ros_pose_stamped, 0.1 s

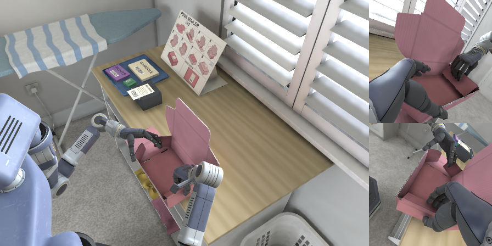R 470 -25 823, -8 -1 -100, 2 100 -1, 29, tips 13 25 124, 21 70 125, 4 69 124, -12 71 121, -28 71 109. L 431 184 839, 1 -91 -42, -96 11 -26, 96, tips 19 12 123, 21 -102 125, 4 -107 125, -13 -103 122, -28 -101 104. Base. Camera 181 -528 1773, 36 59 -72, 85 -52 -1
right_pose: {position: {x: 0.4702, y: -0.0252, z: 0.8229}, orientation: {x: -0.012, y: -0.999, z: 0.006, w: 0.042}}
right_gripper: {position: 0.0292}
right_thumb: {thumb_x: 0.0132, thumb_y: 0.0253, thumb_z: 0.1243}
right_index: {index_x: 0.0212, index_y: 0.0697, index_z: 0.1253}
right_middle: {middle_x: 0.0036, middle_y: 0.0692, middle_z: 0.1244}
right_ring: {ring_x: -0.0122, ring_y: 0.0713, ring_z: 0.1214}
right_little: {little_x: -0.0278, little_y: 0.0709, little_z: 0.1094}
left_pose: {position: {x: 0.4309, y: 0.1845, z: 0.8392}, orientation: {x: 0.507, y: -0.673, z: 0.433, w: 0.322}}
left_gripper: {position: 0.0960}
left_thumb: {thumb_x: 0.0191, thumb_y: 0.0124, thumb_z: 0.1229}
left_index: {index_x: 0.0207, index_y: -0.1020, index_z: 0.1254}
left_middle: {middle_x: 0.0037, middle_y: -0.1070, middle_z: 0.1249}
left_ring: {ring_x: -0.0126, ring_y: -0.1034, ring_z: 0.1218}
left_little: {little_x: -0.0281, little_y: -0.1013, little_z: 0.1037}
base: {forward: 0.0000, left: 0.0000, turn_left: 0.000}

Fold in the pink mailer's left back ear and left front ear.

right_pose: {position: {x: 0.4702, y: -0.0251, z: 0.8221}, orientation: {x: -0.012, y: -0.999, z: 0.006, w: 0.043}}
right_gripper: {position: 0.0141}
right_thumb: {thumb_x: 0.0129, thumb_y: 0.0289, thumb_z: 0.1231}
right_index: {index_x: 0.0212, index_y: 0.0693, index_z: 0.1252}
right_middle: {middle_x: 0.0037, middle_y: 0.0664, middle_z: 0.1238}
right_ring: {ring_x: -0.0122, ring_y: 0.0714, ring_z: 0.1213}
right_little: {little_x: -0.0278, little_y: 0.0706, little_z: 0.1094}
left_pose: {position: {x: 0.4333, y: 0.1850, z: 0.8368}, orientation: {x: 0.500, y: -0.678, z: 0.432, w: 0.321}}
left_gripper: {position: 0.0752}
left_thumb: {thumb_x: 0.0161, thumb_y: -0.0098, thumb_z: 0.1275}
left_index: {index_x: 0.0207, index_y: -0.0925, index_z: 0.1280}
left_middle: {middle_x: 0.0037, middle_y: -0.1014, middle_z: 0.1259}
left_ring: {ring_x: -0.0127, ring_y: -0.1002, ring_z: 0.1219}
left_little: {little_x: -0.0282, little_y: -0.0998, little_z: 0.1045}
